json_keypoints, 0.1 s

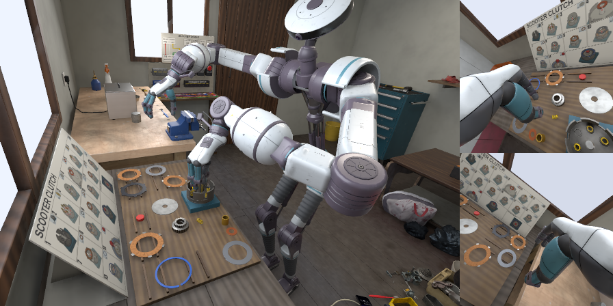R 600 -367 286, 0 1 -100, 100 0 0, 86, tips 22 5 153, 30 111 155, 6 112 154. L 630 101 187, 0 0 -100, -85 -52 0, 10, tips 21 -37 153, 23 -80 155, 9 -54 93. Base. Camera 953 734 647, -51 -74 -44, -84 53 8
{"right": {"points": [599.9, -368.0, 406.3, 546.9, -366.7, 286.3, 652.9, -367.2, 286.3], "thumb": [21.7, 4.9, 153.3], "index": [29.9, 110.9, 154.8], "middle": [5.8, 111.7, 154.4]}, "left": {"points": [629.5, 100.5, 306.7, 616.8, 92.9, 186.6, 642.6, 108.7, 186.7], "thumb": [21.3, -36.5, 153.4], "index": [23.1, -80.3, 155.2], "middle": [8.9, -54.1, 93.1]}, "base": [0.0, 0.0, 0.000]}

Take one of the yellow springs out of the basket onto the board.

{"right": {"points": [600.0, -368.3, 406.2, 546.8, -366.9, 286.3, 653.0, -367.1, 286.2], "thumb": [21.8, 4.9, 153.2], "index": [29.9, 110.6, 154.7], "middle": [5.8, 112.0, 154.3]}, "left": {"points": [629.3, 100.7, 306.6, 604.6, 85.3, 186.5, 654.8, 116.2, 186.7], "thumb": [20.3, -12.5, 156.4], "index": [21.2, -107.3, 157.2], "middle": [8.8, -54.0, 93.1]}, "base": [0.0, -0.1, 0.000]}
